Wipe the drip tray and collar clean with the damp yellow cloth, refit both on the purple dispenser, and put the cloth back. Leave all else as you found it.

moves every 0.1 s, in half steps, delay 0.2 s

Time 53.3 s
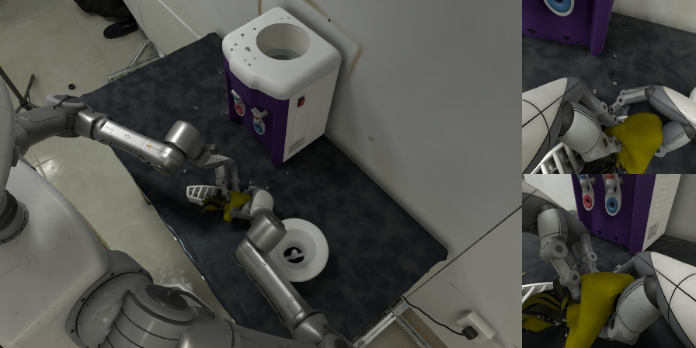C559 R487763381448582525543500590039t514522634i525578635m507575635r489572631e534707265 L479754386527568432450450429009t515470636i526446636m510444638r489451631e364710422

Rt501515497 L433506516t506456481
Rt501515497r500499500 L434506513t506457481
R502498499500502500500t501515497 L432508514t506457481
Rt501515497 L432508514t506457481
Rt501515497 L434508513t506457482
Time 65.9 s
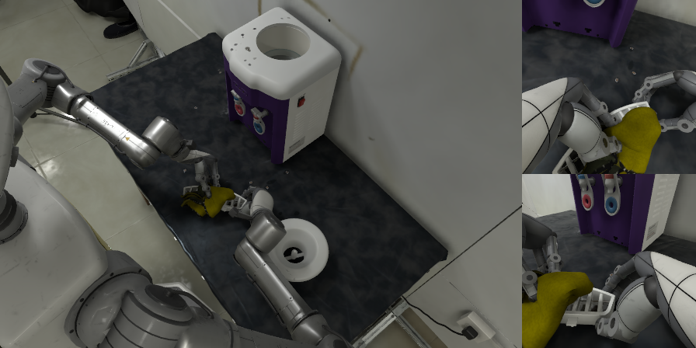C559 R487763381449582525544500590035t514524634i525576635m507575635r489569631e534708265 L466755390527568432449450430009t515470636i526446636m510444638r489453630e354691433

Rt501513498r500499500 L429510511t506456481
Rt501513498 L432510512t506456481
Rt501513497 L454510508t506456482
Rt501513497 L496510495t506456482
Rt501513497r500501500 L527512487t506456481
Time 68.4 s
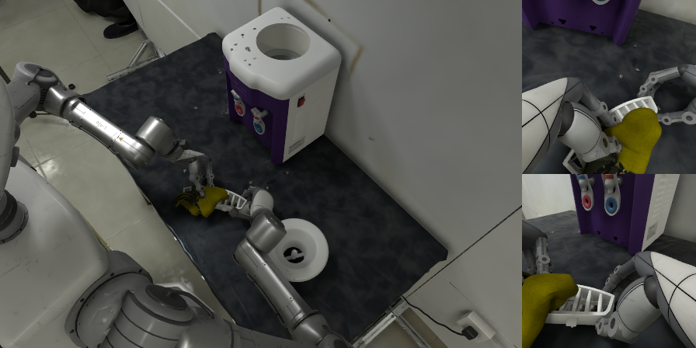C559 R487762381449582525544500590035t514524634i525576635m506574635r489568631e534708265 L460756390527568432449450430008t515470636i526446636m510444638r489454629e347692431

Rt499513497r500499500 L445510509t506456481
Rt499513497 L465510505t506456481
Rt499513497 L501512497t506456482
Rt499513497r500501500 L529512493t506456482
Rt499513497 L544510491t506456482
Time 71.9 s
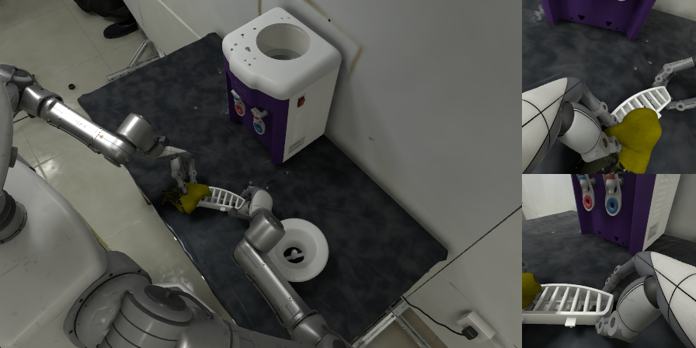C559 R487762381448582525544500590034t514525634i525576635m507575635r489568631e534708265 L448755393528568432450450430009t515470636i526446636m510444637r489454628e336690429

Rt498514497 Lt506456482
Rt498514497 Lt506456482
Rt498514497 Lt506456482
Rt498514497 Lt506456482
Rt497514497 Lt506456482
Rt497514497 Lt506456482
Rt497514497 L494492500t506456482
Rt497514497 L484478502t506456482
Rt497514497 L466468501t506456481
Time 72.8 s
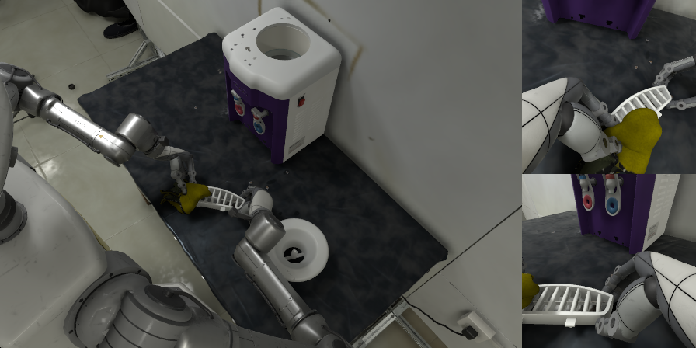C559 R487762381449582525544500590034t514524634i525575635m507574636r489567631e534708265 L447755393527568432450450430009t515470636i526446636m510444638r489453629e336689429

Rt497514497 L439458494t506456481
Rt497514497 L422458488t506456481
Rt497514497 L416468484t506456481
Rt497514497 L425476485t506456481
Rt497514497 L445484487t506456481e471432503
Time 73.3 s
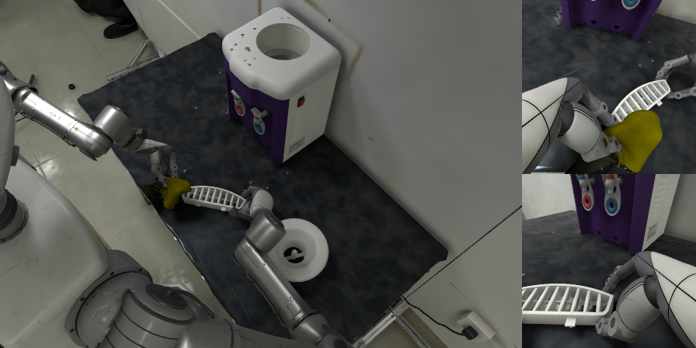C559 R487762381449582525544500590034t514524634i525575635m507574636r489567631e534708265 L431745391528568433450450429009t515470636i526446636m510444638r489452630e320677426

Rt497514497 L467490492t506456481e503420525
Rt497514497 L484494498t506456481e512448519
Rt497514496 Lt506456481
Rt497514496 Lt506456481
Rt497514497 L499500498t506456481
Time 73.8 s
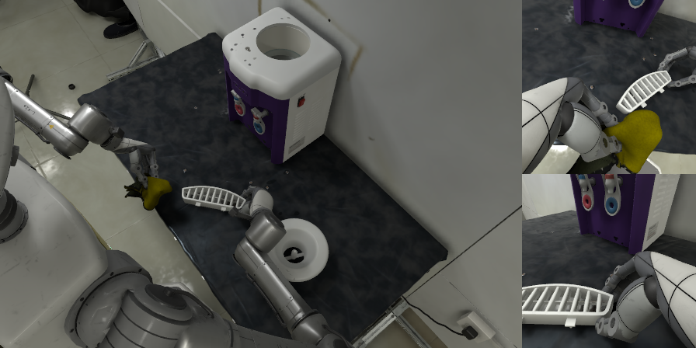C559 R487762382449582525544500590034t514524634i525575635m507574636r489567631e534708265 L423743390528568432450450429009t515470636i526446636m510444638r489452630e316664428

Rt496514497 Lt506456481
Rt496514497 Lt506456481
Rt496515497i500492499 Lt506456481
Rt496515497 Lt506456481
Rt496515497 Lt506456481
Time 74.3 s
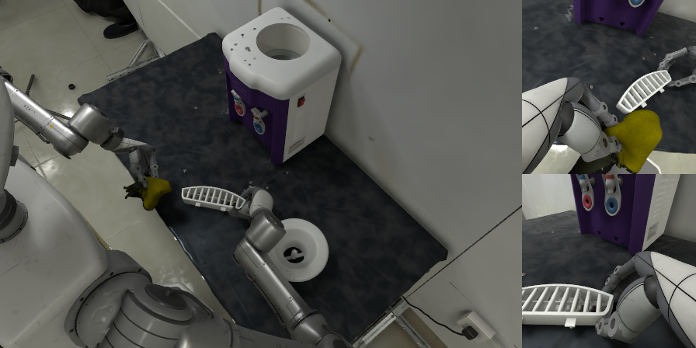C559 R487762382449582525544500590034t514524634i526575636m507574636r489567631e534708265 L423743390528568432450450429009t515470636i526446636m510444638r489452630e316664428

Rt496515497m500495498 Lt506456481
Rt496514497 Lt506456481
Rt496514497 Lt506456481
Rt496514497 Lt506456481
Rt496514497 Lt506456481
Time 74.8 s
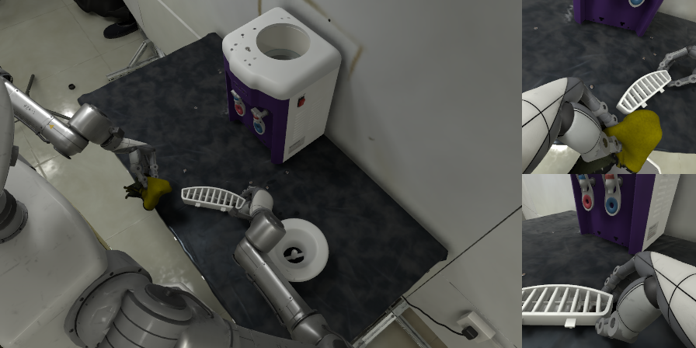C559 R487762382449582525544500590034t514524634i526575636m507574635r489567631e534708265 L423743390528568432450450429009t515470636i526446636m510444638r489452630e316664428

Rt496514497 Lt506456481
Rt496514497i499492498 Lt506456481
Rt496514497 Lt506456481
Rt496514497 Lt506456481
Rt496515496 Lt506456481
Rt496515496 L504500499t506456481
Rt496515497 L517504500499496492500t506456481
Rt496514497 L536512503498492484500t506456481
Rt496514497 L550518506497490475500t506456481
Rt496515497 L559522509496486469500t506456481
Rt496515497 L559522507496486469500t506456481
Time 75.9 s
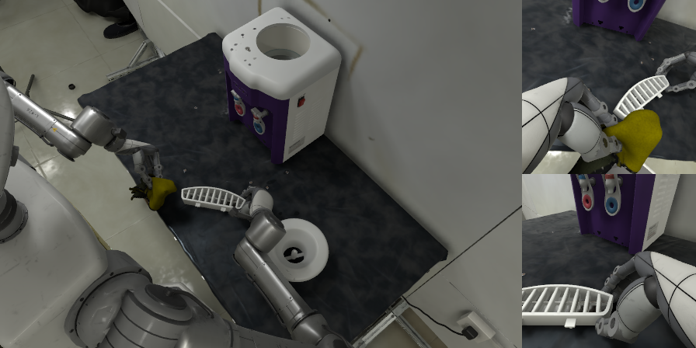C559 R487762381449582525544500590034t514524634i526575636m507574635r489567631e534708265 L429745391535565432448453428008t515470636i526446636m510444638r489452630e317673426

Rt496515497 L552522505497488475500t506456481
Rt496515496 L537524500499492486500t506456481
Rt496515496 L523528497500496494500t506456481
Rt496515496 L515524494t505460484i493520490m496514492
Rt496514497 L515518494t504468489i495516493m496512494r500499500
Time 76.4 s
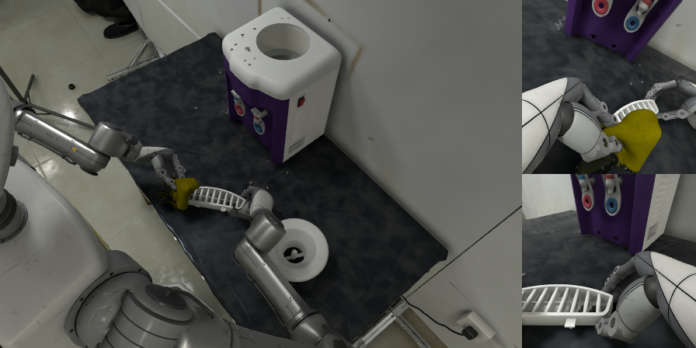C559 R487762381449582525544500590034t514524634i526575636m507574635r489567631e534708265 L443751393553554434446462425008t515469635i526446636m510444638r489452630e319692418

Rt496514497 L517512495t503473492i495513495m496511495
Rt496514497 L523510493t504469490i495515493m496512494
Rt496514497 L529508493t504465488i496518492m498513493
Rt496514497 L536508494t505461486i496520491m499514493
Rt496514497 L546508497t505458484i495522490m499515492r500494504e544524508
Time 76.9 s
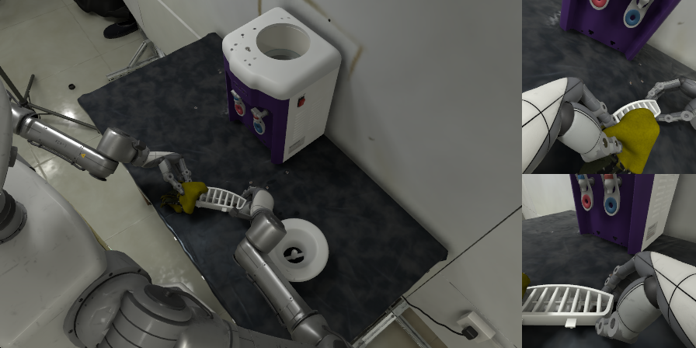C559 R488762381449582525544500590034t514524634i526575635m507574635r489567631e534707265 L447754392553553434446462425010t515471636i524445636m506444638r489458626e323696419

Rt496514497 L549508500t506455481i493522489r500495503e549522510
Rt496514497 L551508499t506455481e550526506
Rt496514497 L552506494t506455481m502514492r500495503e550528501
Rt496514497 L552508490t506455481e549528500
Rt496514497 L548502490t506456481e546524501
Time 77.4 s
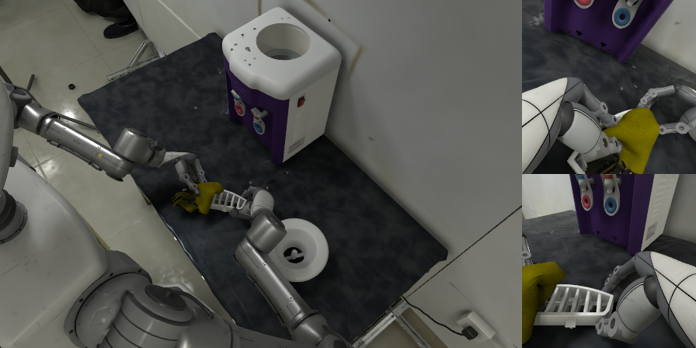C559 R488762381449582525544500590034t514524634i526575635m507574635r489567631e534707265 L462754392553554434446462425008t515470636i526446636m504445637r489458626e336701422

Rt496514497 L529484493t506456481e528508506
Rt496514497 L504466494t506456481e504490509
Rt496514497 L464462495t506456481e465476503
Rt496514497 L429470494t506456481e431468495
Rt496514497 L415482502t506456482e420462489
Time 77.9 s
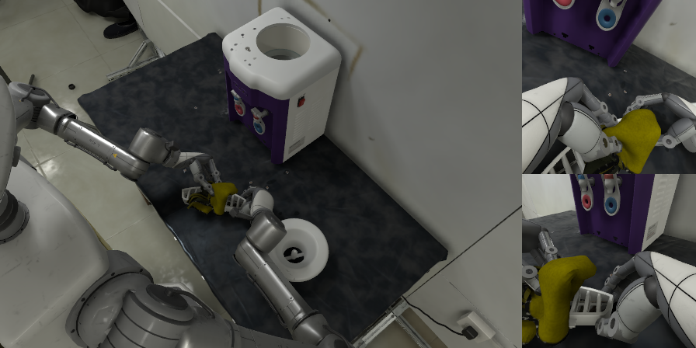C559 R487762382449582525544500590034t514524634i526575635m507574635r489567631e534708265 L467750390553554435447462425008t515470636i526446636m509445637r489454629e339700424

Rt496514497 L418496509t506456482e421460486
Rt496514497 L419508513t506456482e426462482
Rt496514497 L430516513t506456481e437468482
Rt496514497 L465524505t506456482e473494487
Rt496514497 L501526497t506456482e505518491
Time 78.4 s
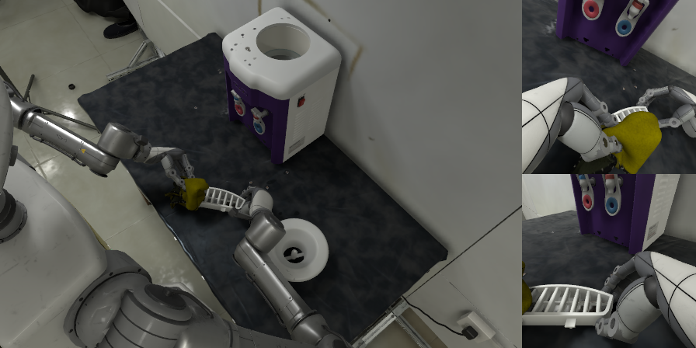C559 R487762381449582525544500590034t514524634i526575635m507574635r489567631e534708265 L445748392554554435447462424008t515470636i526446636m509444637r489453629e318690419

Rt496514497 L515524494t506456482e516524496
Rt496514497 L516518496t506456481e516520498
Rt496514497 L517512495t506456481e520518501
Rt496514497 L521508494t506456481e522520502
Rt496514497 L529506491t506456481e527524502
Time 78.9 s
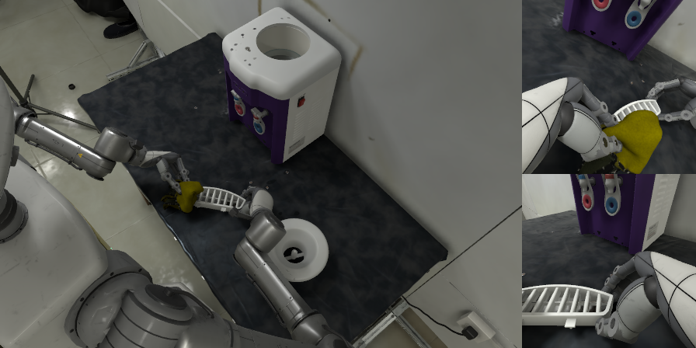C559 R487762381449582525544500590034t514524634i526575635m507574635r489567631e534707265 L445754392553554435446462425008t515470636i526446636m509445637r489455628e321694418

Rt496514497 L537506485501500497500t506456481e533528502
Rt496514497 L544506480t506456481e540534499
Rt496514497 L548506479t506456481
Rt496514497 L548508481t506456481
Rt496514497 L549506483t506456481
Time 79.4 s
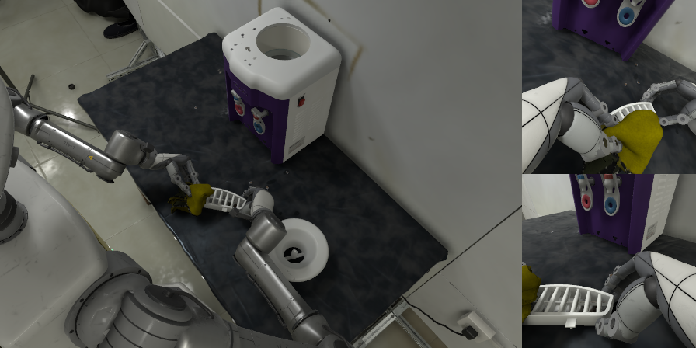C559 R488762381449582525544500590034t514524634i526575635m507574635r489567631e534707265 L454754390553554435446462425008t515470636i526446636m509445637r489458626e330700419

Rt496514497 L550506484t506456481
Rt496514497 L544500487t506456481
Rt496514497 L529482491t506456481
Rt496514497 L506464498t506456481
Rt496514497 L468460513t506456482e473462517
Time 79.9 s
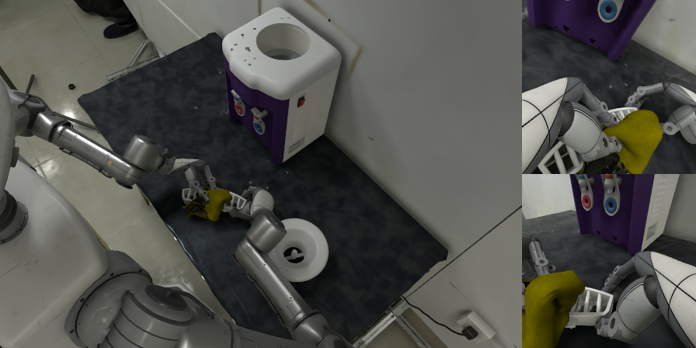C559 R487762381449582525544500590034t514524634i526575635m507574635r489567631e534708265 L467754386553554435446462425008t515470636i526446636m509445637r489456627e341706420

Rt496514497 L434470524t506456482
Rt496514497 L421484523t506456482
Rt496514497 L419496518t506456481
Rt496514497 L420506515t506456481
Rt496514497 L429516511t506456481
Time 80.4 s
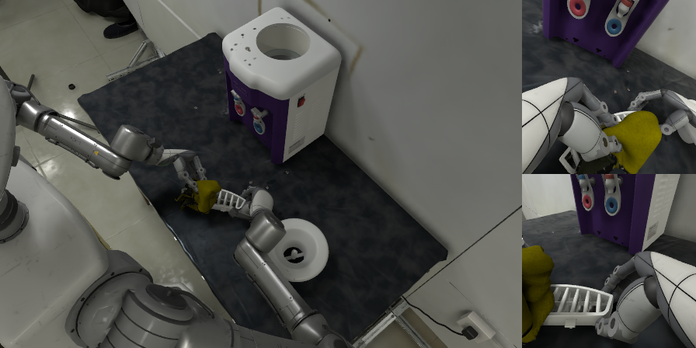C559 R487762381449582525544500590034t514524634i526575635m507574635r489567631e534708265 L454747391554554435447462424008t515469636i526446636m509444637r489454628e325694421

Rt496514497 L465524505t506456481
Rt496514497 L501528497t506456481
Rt496514497 L516524496t506456481
Rt496514497 L516518496t506456481e521514504
Rt496514497 L517512493t506456481e522512506
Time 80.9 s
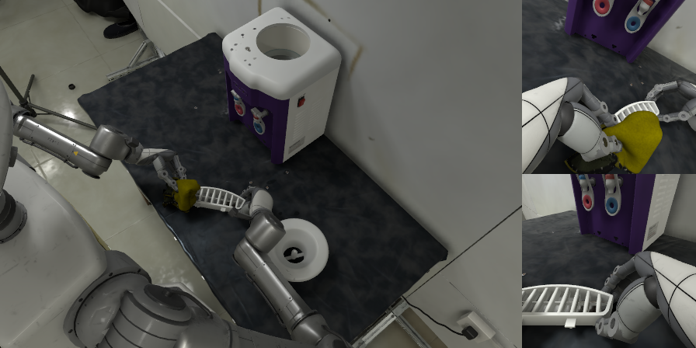C559 R487762381449582525544500590034t514524634i526575635m507574635r489567631e534708265 L444753392554553435446462425008t515469636i526446636m509444637r489454628e319694417

Rt496514497 L521508494t506456481e525518503
Rt496514497 L529506493t506456481
Rt495514497 L536506492t506456481
Rt495514497 L540506493t506456481
Rt495514497 L540506493t506456481
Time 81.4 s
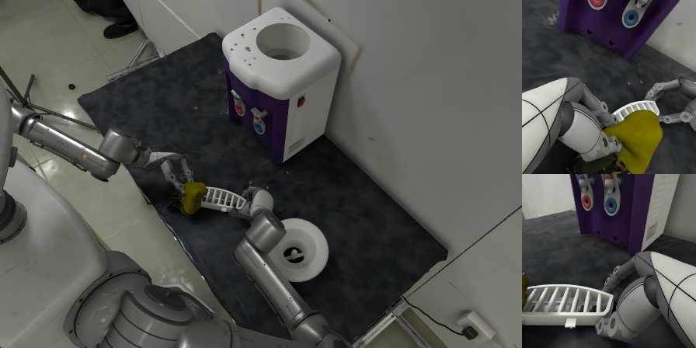C559 R487762381449582525544500590034t514524634i526575635m507574635r489567631e534708265 L449754391554553435446462425008t515470636i526446636m509444637r489458626e325697419

Rt495514497 L542506492t506456481
Rt495514497 L539504491t506456481
Rt495514497 L527504493t506456481
Rt495514497 Lt506456481
Rt495514497 Lt506456481
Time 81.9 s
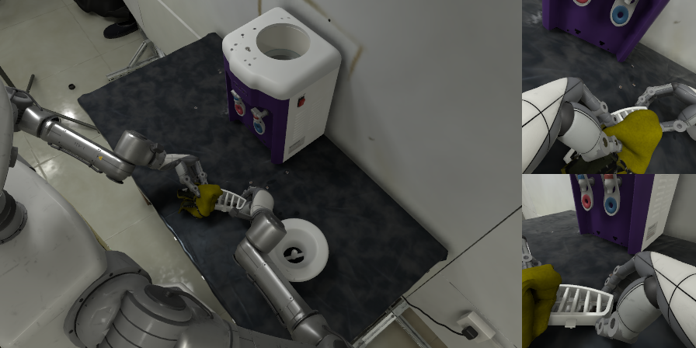C559 R487762381449582525544500590034t514524634i526575635m507574635r489567631e534708265 L460755390553554435446462425008t515469636i526446636m509444637r489459625e334702420

Rt495514497i499491498 Lt506456481
Rt495514497 Lt506456481
Rt495514497 Lt506456481
Rt495514497 L499498498t506456481
Rt495514497 L491480499t506456481
Rt495514497 L475462502500502500500t506456481
Rt495514497 L445456498503504507500t506456481
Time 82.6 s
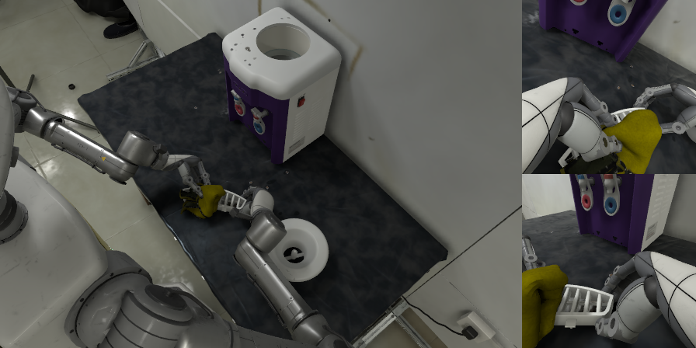C559 R488762381449582525544500590034t514524634i526575635m507574635r489567631e534708265 L460754390553554435446462425008t515469636i526446636m509444637r489458626e333701421

Rt495514497 L420460493503508514500t506456481e456412530
Rt495514497 L403470489504512520500t506456481
Rt495514497 L396480488503512525500t506456481
Rt495514497 L400484486503512523500t506456481
Rt495514497m500496499 L413486487502512521500t506456481e470410512
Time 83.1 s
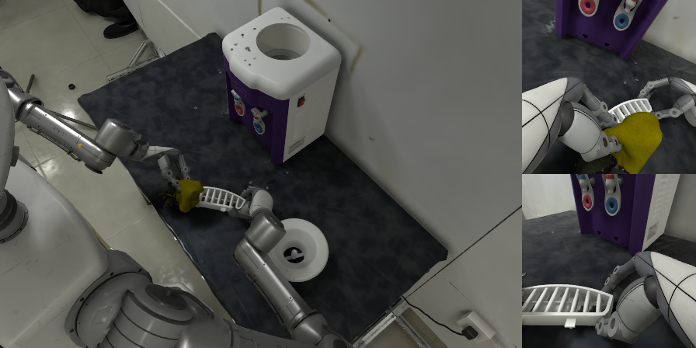C559 R487762381449582525544500590034t514524634i526575635m507574635r489567631e534708265 L440745389543562434447458426008t515469636i526446636m509444638r489455628e321679426

Rt495514497 L435490489500510517500t506456481e502404527
Rt495514497 L456492492501506513500t506456481e529406536
Rt495514497 L476496499t506456481e525438524
Rt495514497 L491498499t506456481
Rt495514497 Lt505460484i493519491m496514492
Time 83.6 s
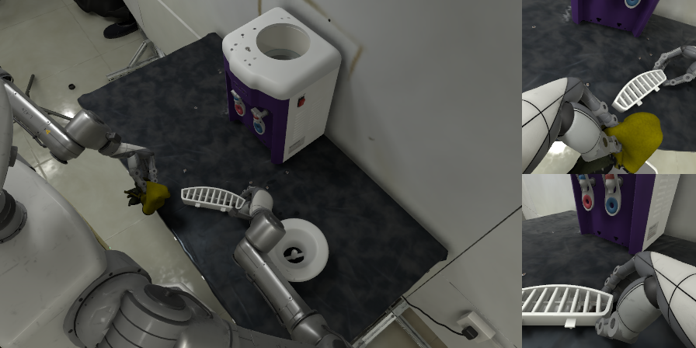C559 R487762382449582525544500590034t514524634i526575635m507574635r489567631e534708265 L421743386529568433449452429008t515470636i526447636m509444638r489454628e319658431

Rt495514497 Lt504468489i495515494m496512494r500497502
Rt495514497 L499498498499502503500t503474493i496511496m498511495r500496502
Rt495514497 Lt503474493
Rt495514497 Lt504470491i494511495r500498501
Rt495514497 Lt503473492i495511495
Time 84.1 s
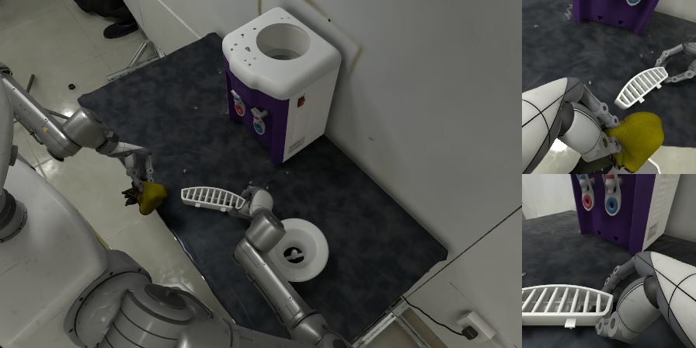C559 R487762381449582525544500590034t514524634i526575635m507574635r489567631e534708265 L421743387527568432449450429010t515471636i528447635m506444638r489452629e320657431

Rt495514497 Lt503473492
Rt495514497 Lt503473492
Rt495514497 Lt504472491i496513494
Rt495514497 Lt504468490i495515494m499512494
Rt495514497 Lt504465488i494517493m499513493
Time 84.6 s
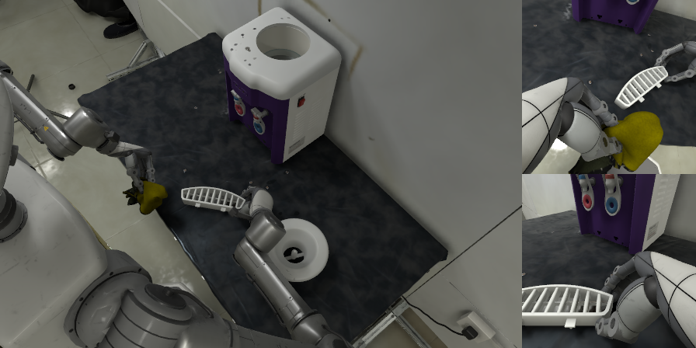C559 R487762381449582525544500590034t514524634i526575635m507574635r489567631e534708265 L421743387527568432449450430010t515470636i526445636m506443638r489452630e320657431

Rt495514497 Lt503472492i496513495m500511495
Rt495514497 Lt504470490i496514494m500512494
Rt495514497 Lt504471491i496512495m500511494
Rt495514497 Lt503473492i497512495
Rt495514497 Lt504470490i497515494m499512494
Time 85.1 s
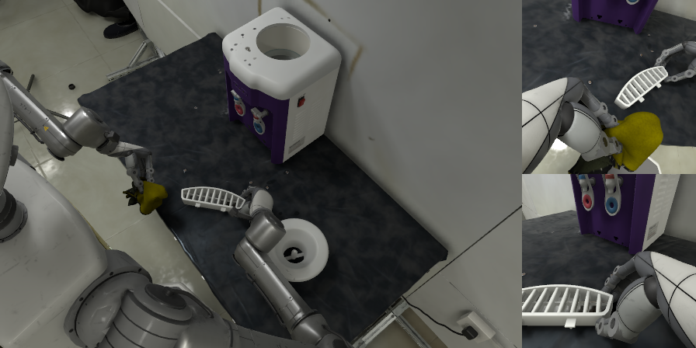C559 R487762381449582525544500590034t514524634i526575635m507574635r489567631e534708265 L421743387527568432449450430010t515471636i524445636m507444638r489452630e320657431

Rt495514497 Lt504471491i496513494m499511494
Rt495514497 Lt504468490i495515494m499512494
Rt495514497 Lt503473492i496512495m499511495
Rt495514497 Lt503474492
Rt495514497 Lt504470490i498515493m499512494
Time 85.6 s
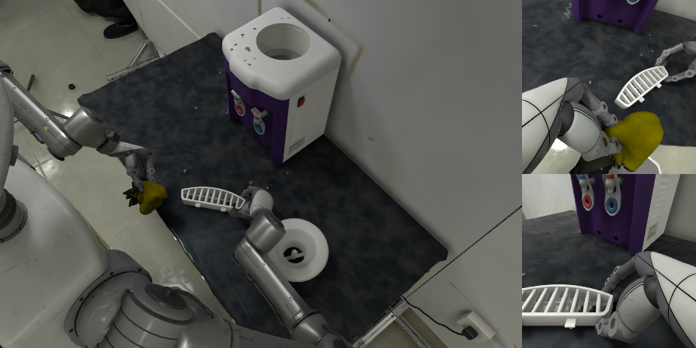C559 R487762381449582525544500590034t514524634i526575635m507574635r489567631e534708265 L421743387527568432449450430010t515470636i523445636m507443638r489451630e320657431

Rt495514497 Lt504471491i497515494
Rt495514497 Lt503474492i498513495m499511495
Rt495514497 Lt503474493
Rt495514497 Lt504471491i497513494m497511494
Rt495514497 L501500497499500498500t504467489i495514494m497512494
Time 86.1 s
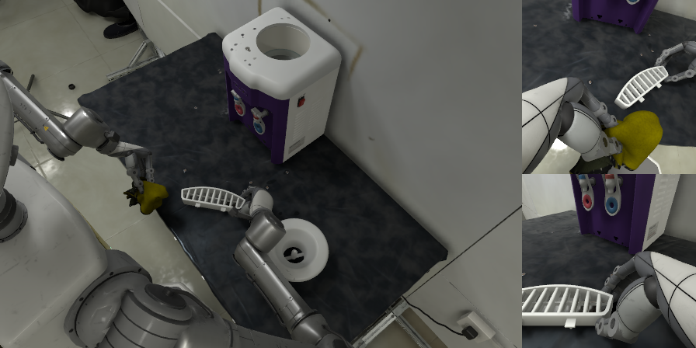C559 R487762381449582525544500590034t514524634i526575635m507574635r489567631e534708265 L421743387527568432449450430010t515471636i526447636m508444638r489451630e320657431

Rt495514497 Lt505463487i494516493m498513493r500501500
Rt495514497 L499498498t505462486i494518492m499514493
Rt495514497 Lt504470490i496514494m499511494r500499500
Rt495514497 Lt504467489i497515494m499512494r500499500
Rt495514497 Lt505464487i497517492m500513493r499500500
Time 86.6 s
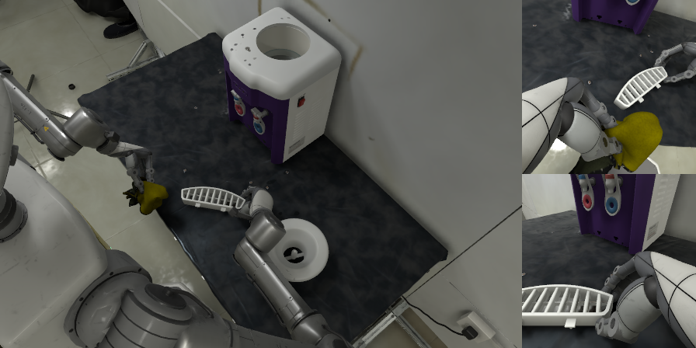C559 R487762381449582525544500590034t514524634i526575635m507574635r489567631e534708265 L421743387528568432449451430010t515471636i523446635m506444638r489452630e320657431

Rt495514497 Lt505460486i499519492m500514493
Rt495514497 Lt506458483i498521490m499515492r500501500
Rt495514497 Lt506455481i494522489
Rt495514497 Lt506455481m497515491
Rt495514497 Lt506455481r500501499
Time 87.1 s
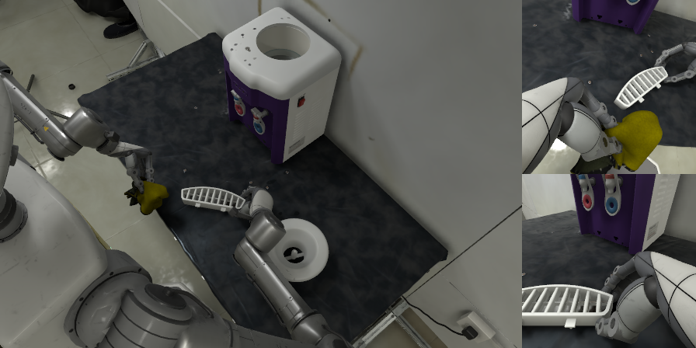C559 R487762381449582525544500590034t514524634i526575635m507574635r489567631e534708265 L421743387528568432449450430009t515470636i525447636m507444638r489452630e320657431

Rt495514497 Lt506455481
Rt495514497 Lt506455481
Rt495514497 Lt506455481
Rt495514497 Lt506455481
Rt495514497 Lt506455481
Rt495514497 Lt506455481
Rt495514497 Lt506455481m496515492
Rt495514497 Lt506455481
Rt495514497 Lt506455481
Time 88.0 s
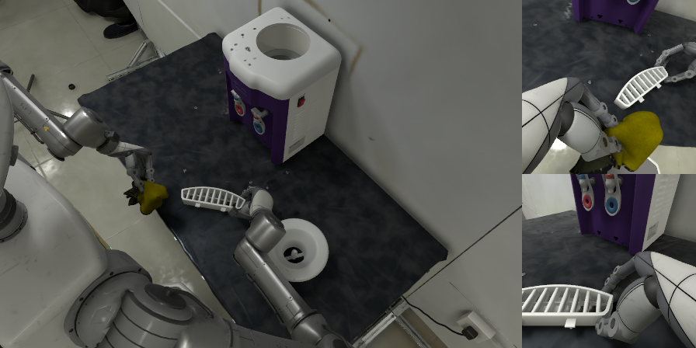C559 R487762381449582525544500590034t514524634i526575635m507574635r489567631e534708265 L421743387528568432449450430008t515470636i526447636m505444638r489452629e320657431

Rt495514497 Lt505460484i494519491m502513492r500500501
Rt495514497 Lt504468490i495514494m504511495r500498501
Rt495514497 Lt503474493i497511496m504509496
Rt495514497 Lt504471491i498514494m503510495
Rt495514497 Lt504469490i498515494m500511494
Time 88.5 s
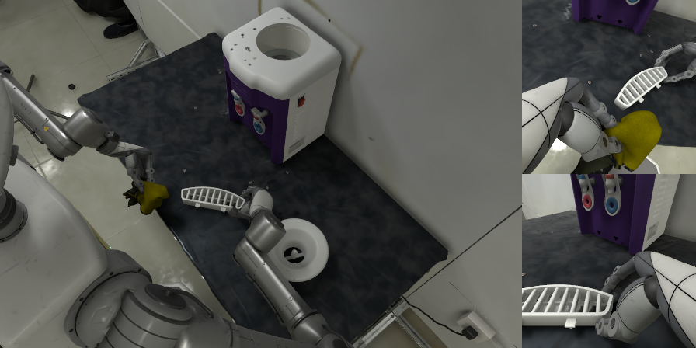C559 R487762381449582525544500590034t514524634i526575635m507574635r489567631e534708265 L421743387528568432449450430010t515471636i523445636m506444638r489451630e320657431

Rt495514497 Lt504471491i496514494
Rt495514497 Lt504467489i496516493
Rt495514497 Lt504469490i498514494
Rt495514497 Lt504467489
Rt495514497 Lt505464487i493513494m498512493
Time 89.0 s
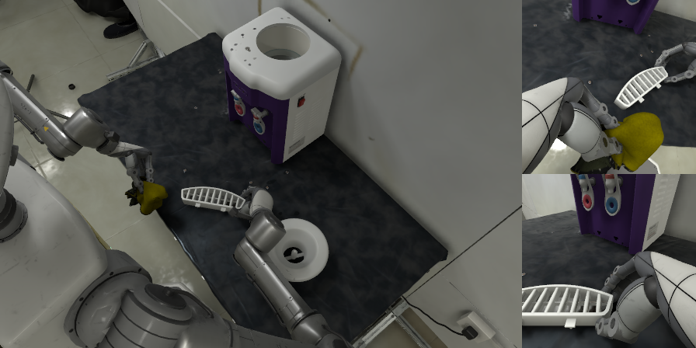C559 R487762381449582525544500590034t514524634i526575635m507574635r489567631e534708265 L421743387528568432449450430008t515471636i528449635m508445638r489451630e320657431

Rt496514497 Lt505461486i492515493m498513493r500501500
Rt496514497 Lt506458483i491517492m498514492
Rt496514497 Lt506455481i492520490m498516492r500502499
Rt496514497 Lt505463486i495518492m497513493
Rt496514497 Lt504469490i496514494m498511494r501500500
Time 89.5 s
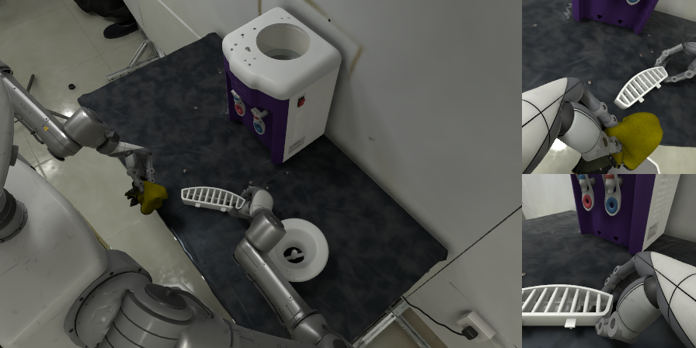C559 R487762381449582525544500590034t514524634i526575635m507574635r489567631e534708265 L421743387528568432449450430008t515470636i526446636m505444638r489452630e320657431

Rt496514497 Lt504467489i495515493m500512494
Rt496514497 Lt504469490i495513494m499511494
Rt496514497m500495498 Lt504466489i493512495m500512494r499500500
Rt496514497 Lt505462486i493514493m500513493
Rt496514498 Lt505460484i493519491m498514492r500501499
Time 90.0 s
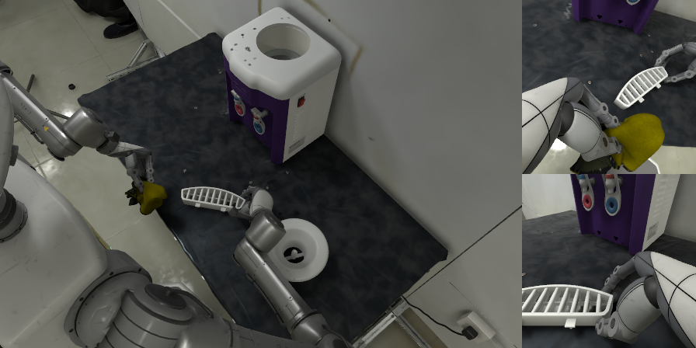C559 R487762381449582525544500590034t514524634i526575635m507574635r489567631e534708265 L421743387528568432449450430009t515470636i525446636m507444638r489451630e320657431

Rt496514497 Lt505463487i498519492m498513494r500501500
Rt496514497 Lt505460485i497521491m499514493r500501500
Rt496514497 Lt505462485i496520491
Rt496514497 Lt504466489i497515494m498512494
Rt496514497 Lt505463487i495516493
